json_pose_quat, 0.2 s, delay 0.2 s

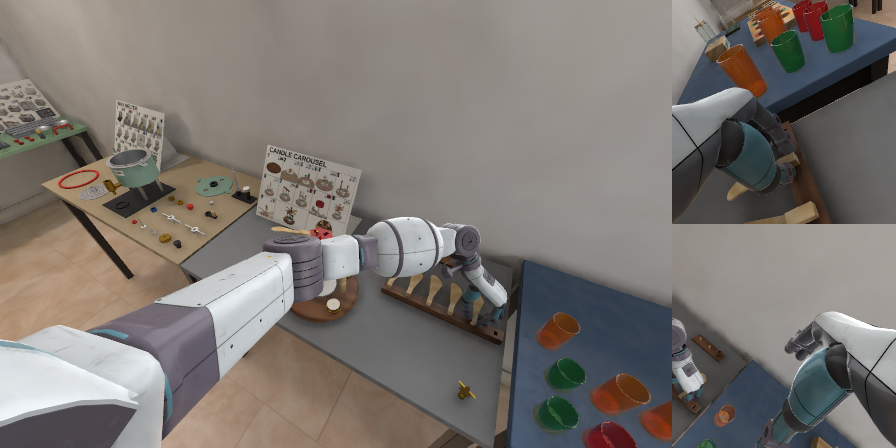R 560 -409 1332, 0 0 -100, 100 0 0, 119, tips 21 -14 152, 30 130 154, 6 130 155. L 622 -229 827, -11 0 -99, 20 98 -2, 8, tips 21 -45 153, 33 -73 154, 9 -73 154. Base. Head 18 42. Camera 106 26 1555, 71 23 -67, 31 -95 0
{"right": {"position": [0.560, -0.409, 1.332], "rotation": [0.000, 0.707, 0.707, 0.000], "gripper": 0.119, "thumb": [0.021, -0.014, 0.152], "index": [0.030, 0.130, 0.154], "middle": [0.006, 0.130, 0.155]}, "left": {"position": [0.622, -0.229, 0.827], "rotation": [0.057, -0.099, -0.993, 0.005], "gripper": 0.008, "thumb": [0.021, -0.045, 0.153], "index": [0.033, -0.073, 0.154], "middle": [0.009, -0.073, 0.154]}, "base": [0.000, 0.000, 0.000], "head": [0.315, 0.733]}

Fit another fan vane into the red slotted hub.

{"right": {"position": [0.560, -0.410, 1.332], "thumb": [0.021, -0.013, 0.152]}, "left": {"position": [0.622, -0.229, 0.855], "rotation": [0.056, -0.099, -0.994, 0.006], "gripper": 0.000, "thumb": [0.025, -0.076, 0.140], "index": [0.031, -0.058, 0.148], "middle": [0.007, -0.058, 0.147]}}
